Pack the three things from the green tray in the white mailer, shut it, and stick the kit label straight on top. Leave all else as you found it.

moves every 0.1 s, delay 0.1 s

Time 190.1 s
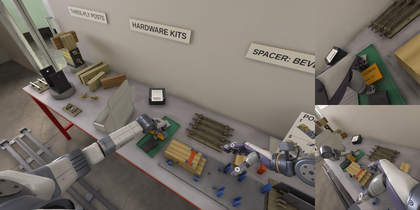C546 R569637310424565493512524596096t515489624i521603625m504604625r488605622l472603603e628602210 L505689373500600500442500419064t515493624i521414626m504414625r488414622l472411609e430626299 E517546

hold
Lt500493500i500504500m500506500r500506500l500506500
Lt500487500i500511500m500512500r500512500l500512500
Lr500512500l500511500
Lt500499500i500499500m500499500r500503500l500502500
Lt500495499i500498499m500498499
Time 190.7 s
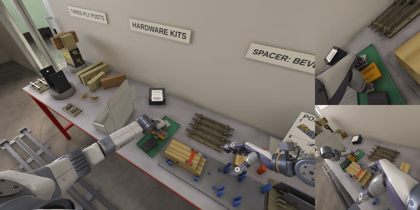C546 R569637310424565493512524596096t515489624i521603625m504604625r488605622l472603603e628602210 L505689373500600501442500419049t515486625i521421626m504422626r488423622l472422609e430626299 E517546

Lt500487498i500501499m500499499r500498500
Lt501484498i500505499m500502499r500501499
L500501501i500506500r500503499
Lt500484498i500510499m500508499r500504499l500504500
Li500511499
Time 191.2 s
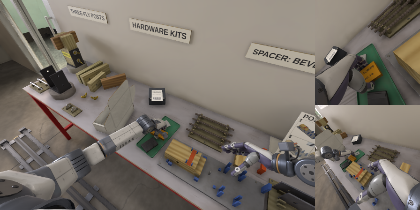C546 R569637310424565493512524596096t515489624i521603625m504604625r488605622l472603603e628602211 L505689373500600500442500419048t516483624i521419625m504420625r487421622l472420609e430626299 E517546

Ll500504500
hold
L500495500e496497503
L500485500
L497471502501500499500
L493460502502500499500
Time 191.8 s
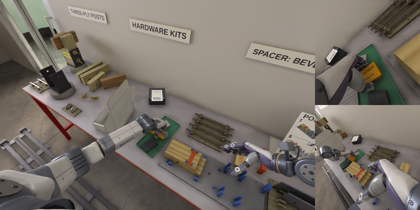C546 R569637310424565493512524596096t515489624i521603625m504604625r488605622l472603603e628602210 L505687373500600500442500419048t516484625i521421625m504422625r487422621l472425609e429625300 E517546

L488452503504500498500
L483447504506500498500t500482497i500508499
L479445505507500498500
L478445505507500497500
L478444506507500497500
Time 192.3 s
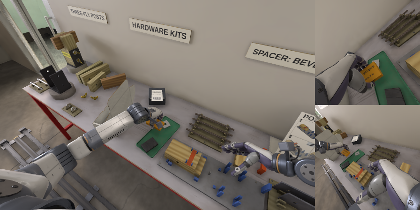C546 R569637310424565493512524596096t515489624i521603625m504604625r488605622l472603603e628602210 L499663375503600508442508419047t516484625i521421625m504422625r487422621l472425609e417620301 E517546

L477444506508500497500
L478445505508500498500
L478446505507500498500
L476447506507500497500
L471448508507499497500e472473500
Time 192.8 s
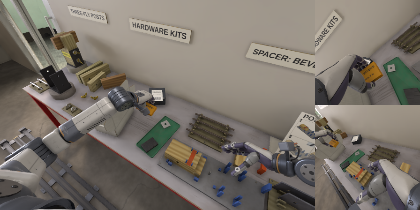C546 R569637310424565493512524596096t515489624i521603625m504604625r488605622l472603603e628602210 L488635378507597521443521421047t516484625i521421625m504422625r487422621l472425609e404611301 E517546

L465454509506499498500
L459461512505500498500
L453470513504500499500
L448479515503500499500
L444488516
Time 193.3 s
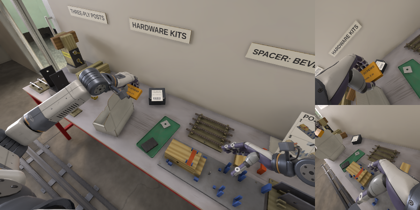C546 R569637310424565493512524596096t515489624i521603625m504604625r488605622l472603603e628602210 L469614384511594531444532423047t516484625i521421625m504422625r487422621l472425609e389597299 E517546

L443495517
L443499517500499500500
L443502517
L447511515498499501500
L455523513496499501500
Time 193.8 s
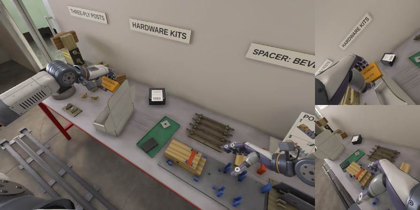C546 R569637310424565493512524596096t515489624i521603625m504604625r488605622l472603603e628602210 L441611392511594532445533423047t516484625i521421625m504422625r487422621l472425609e376581290 E517546

L469537509494499502500t499482496
L484549506492500503500
L497556502491500504500
L505558499490500504500
L508559498490500504500
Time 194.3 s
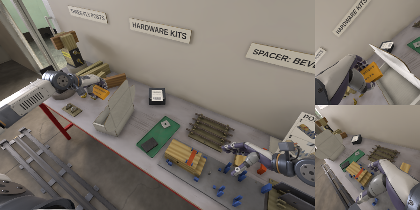C546 R569637310424565493512524596096t515489624i521603625m504604625r488605622l472603603e628602210 L427631396508597521445522420047t515484624i521421625m504422625r487422621l472425609e379586291 E517546

R500500499 L509558498490500504500
L509558498491500504500
L508557498492500503500
L506558499493500503500
L504557499495500502500
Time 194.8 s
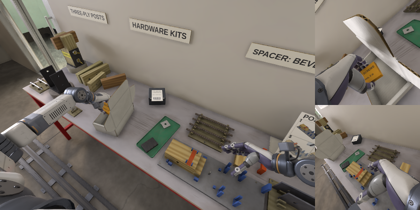C546 R569637310424565493512524596096t515489624i521603625m504604625r488605622l472603603e628601210 L430661395502600505444505418047t515484624i521421625m504422625r487422621l472425609e390600297 E517546

L502552499
L501544499
L500533500
L500523500
L500513500t500491499i500504500m500503500r500501500
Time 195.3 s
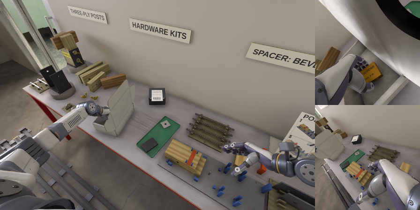C546 R569637310424565493512524596096t515489624i521603625m504604625r488605622l472603603e628601210 L432686394500600500443500418047t515484624i521421625m504422625r487422621l472425609e402610300 E517546

L500505500t501500500i500500501m500501500r500501500
Lt500502500i500498500m500498500r500498500l500498500
Lt500504500i500496500m500496500r500496500l500495500
Lt499506500i500494500m500494500r500493500l500490500
L500501500i500494500m500495500r500495500l500491500
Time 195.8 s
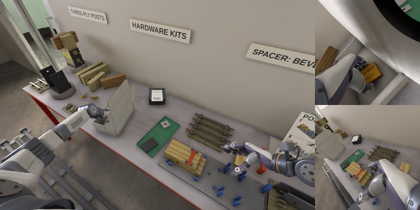C546 R569637310424565493512524596096t515489624i521603625m504604625r488605622l472603603e628602210 L431689394500600500443500418052t516486624i521419626m504420625r487420622l472423610e404612301 E517546

Li500495500m500496500
Lt500501500i500496499m500497500
Li500498499
Li500503500
hold
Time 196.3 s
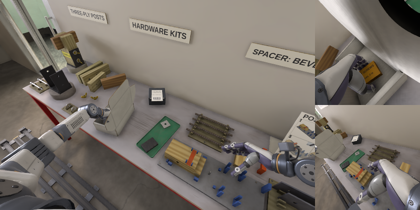C546 R569638310424565493512524596096t515489624i521603625m504604625r488605622l472603603e628602210 L431689394500600500444500417063t515491624i521412625m504415625r487416622l472414610e404612301 E517546

hold
L500491500
L500479500
L499464500m500502500
L499453499t500503500i500497500m500499500r500496500l501498500
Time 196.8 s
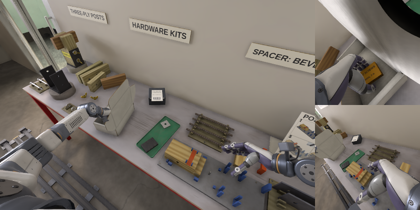C546 R569638310424565493512524596096t515489624i521603625m504604625r488605622l472603603e628601210 L431686394500600500443500418062t515491624i521415625m504413625r487416622l472414610e402610300 E517546

L498445500502500499500e472475495
L496442500504501498500l500497499
L494441499507502498500
L492441499509503497500
L491441499509503497500
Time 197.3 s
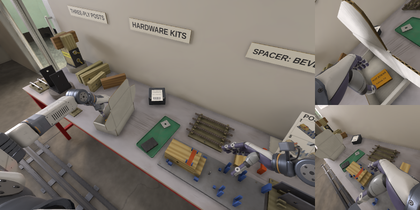C546 R569637310424565493512524596096t515489624i521603625m504604625r488605622l472603603e628601210 L430659394501600506443506418066t515493624i521413625m504413625r487412622l473412610e388598296 E517546

L491441499509503497500
L492443499509503497500
L493442498510503497500
L498443495510506497500
L506448490509509499500
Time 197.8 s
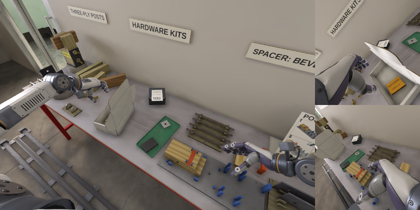C546 R569637310424565493512524596096t515489624i521603625m504604625r488605622l472603603e628601210 L426629394507597523439522424066t515494624i521413625m504413625r487412622l473413610e377584290 E517546

L518460485508513501500
L528473481506517503500
L535488478504519505500
L539496477502519506500
L541500476502519506500
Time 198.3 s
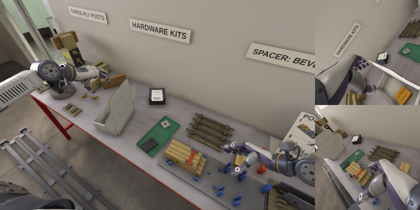C546 R569637310424565493512524596096t515489624i521603625m504604625r488605622l472603603e628601210 L436610387511594533422529444066t515494624i521413625m504413625r487412622l473413610e373575287 E517546

L540500477502519506500
L540500476502519506500
L540501477502518506500
L538504478501519506500
L535507479500519506500
